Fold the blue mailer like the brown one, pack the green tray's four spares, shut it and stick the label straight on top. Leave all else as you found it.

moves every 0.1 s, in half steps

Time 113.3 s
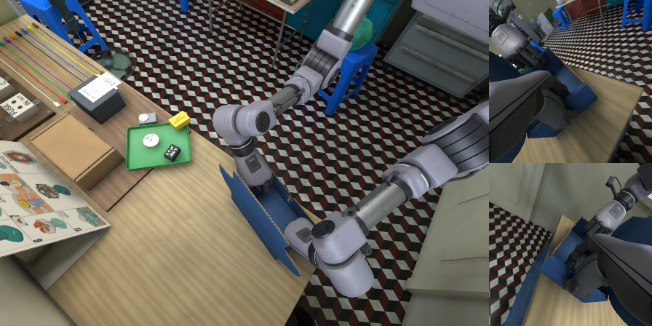C564 R515665311499600500563500423024t515530624i522569625m505568625r489540563l473538557e558619380 L544669269504599490544489411003t516461623i521441624m505444623r488457555l472460550e605592302

Rt500503499i500496499m500497499 L502506500
R498504502i500495499 L506514500498500498500
R496504502500500498500 L510520499
R496502504491500493500i500496500 L512520499
R496500506483500485500i500496500
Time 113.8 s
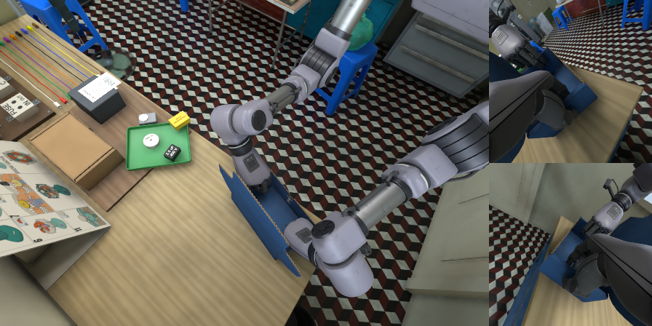C564 R515665312503600496563495423021t515532623i522568625m505567624r489540563l473538557e557619381 L544669269504599489544489411003t516460623i521441624m505444623r488457555l472460550e605592302

R497500508479500481500t500502500m500498500 L512520501498498496500
R497500508481500483500i500495499
R498500506487500491500t500502500m500497500
Rt501503499i499494498m500496499 L512520501
Rt501505499i499493499m500495499r500501499l500501499
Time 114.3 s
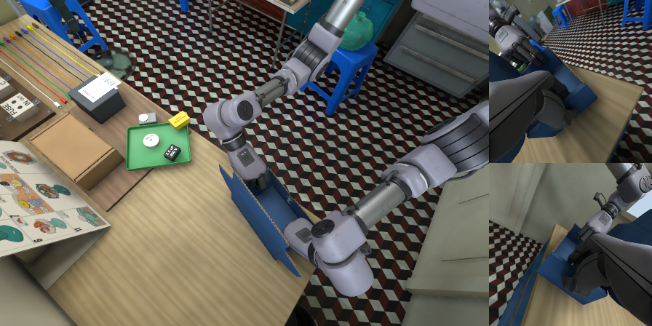C564 R514665312512598485562481424018t515533623i522567625m505566625r489540563l473538557e552620388 L544669269504599489545488411003t516460623i521441624m505443623r488457555l472460550e605593303

Rt501506499i499493499
Rt500506498i499493498m500495498
R502502504496500496500t500508498i499492498m500494498r500500499
R500500506483500487500t501509498i499491498m500493498l500500499
R498498506479500483500t501510497
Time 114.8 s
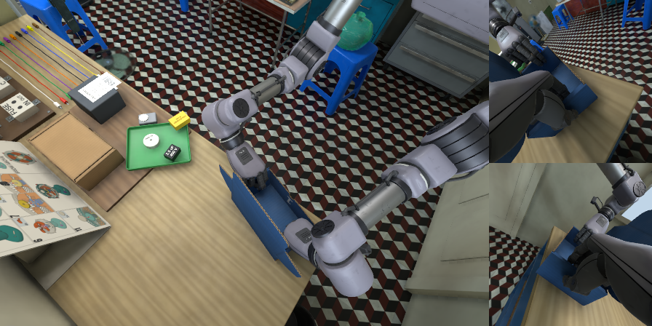C564 R514665312515597481562475425013t515535623i522564625m505563624r489541562l473539556e550620390 L544669269504599489545488411003t516460623i521441624m505443623r488457555l472460550e605593303

R498498506485500489500t501512496i499492498r500500499
Rt501512496i499490497m500492497
Rt501513496i499489497
Rt502514495i499488497m500491497l500500499
R502500502504500502500t501509497i499493498m500495498
R504502500513500509500t500502500i500499500m500499500l500500501
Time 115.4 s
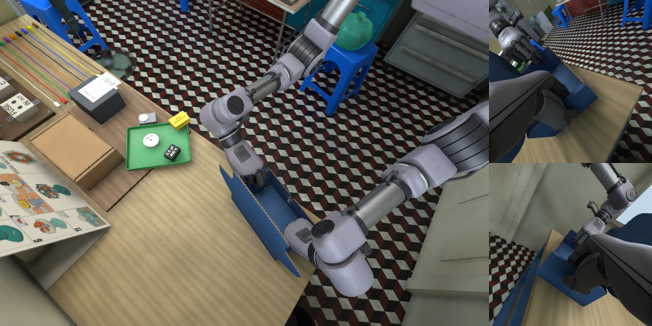C564 R514664312519595476561470426012t515536623i522564626m505563625r489541561l473538555e549619392 L544669269504599489545488411003t516461623i521442624m505444623r488457555l472460550e605593303

R506502498521500517500t500499500i500501500m500501500l500500501
R506502496525500518500i500501500m500501500
R506504496527500518500t500499499i500501499m500501499
R506504498527500518500i500501499m500501499
R506504500523500516500t500497500i500503500m500503500
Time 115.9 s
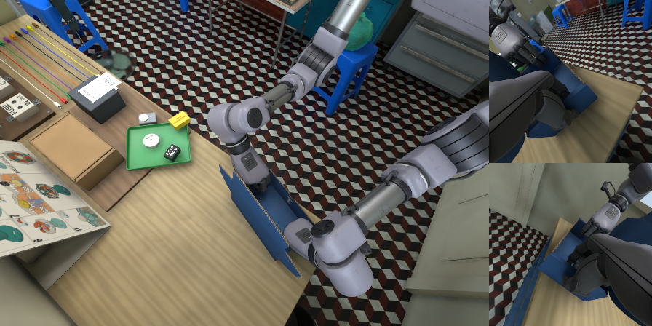C564 R514665312503600498563497422018t515534623i522568625m505566625r489541561l473539556e555619383 L544669269504599489545488411003t516460623i521441624m505443623r488457555l472460550e605593303

Rt500497500i500502500m500503500
R502502502504500504500i500501500
hold
hold
Rt500498502m500501501r500499505l500499504
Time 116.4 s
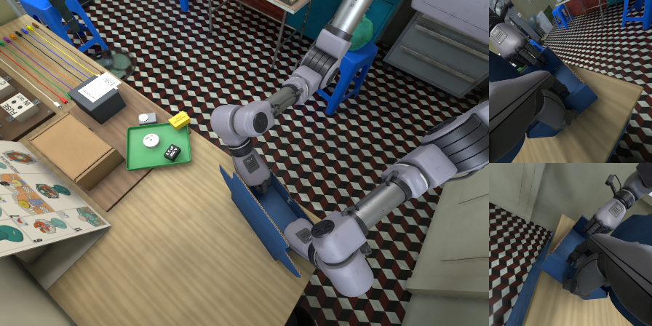C564 R514665312500600502563501422024t515531623i523570626m505569625r489541561l473538556e557619380 L544669269504599488545488411003t516461623i521442624m505444623r488457555l472460550e605593303

Rt500499502
Rt500500501m500501500
Rt500503501
Rt500504500
Rt500504500
